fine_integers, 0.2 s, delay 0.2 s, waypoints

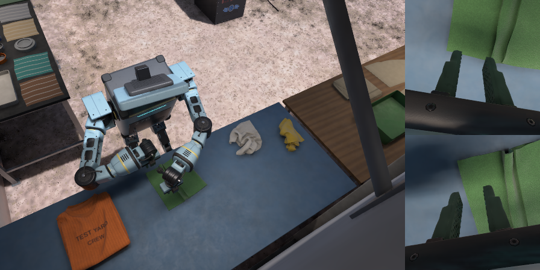R 321 -119 954, -12 -1 -99, -5 100 0, 28. L 516 -87 955, -10 -1 -99, -6 100 0, 28. Base. Camera 1037 -310 2323, -45 34 -83, 52 85 6
32146,-11876,95354,725,-30228,49,2799,51560,-8718,95468,868,-30393,72,2804,0,0,0

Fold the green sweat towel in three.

32122,-11903,95355,724,-30234,38,2799,51541,-8731,95475,825,-30413,114,2804,369,-3063,-11
